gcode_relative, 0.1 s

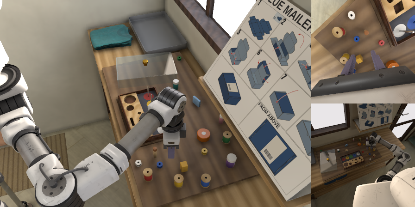R 718 -19 98, 0 1 -100, 2 100 1, 46. Base. Camera 700 -580 877, -3 70 -71, 100 2 -3

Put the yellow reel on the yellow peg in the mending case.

G91 G1 X4.7 Y-19.3 Z-3.5
